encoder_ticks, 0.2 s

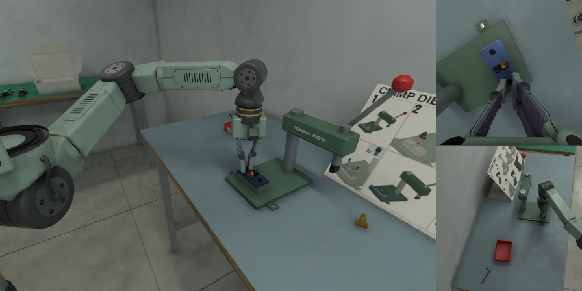R joints -34 109 82 102 70 93 67, 678 -168 67, 1 0 -100, -67 74 -1, 9. Torso joints 536. Base. Camera 211 -467 416, 67 58 -47, 65 -76 -1
1663,3288,2976,3213,2843,3112,2810,9,536,0,0,2048

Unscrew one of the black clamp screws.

1656,3300,2982,3220,2833,3103,2488,5,537,0,0,2048
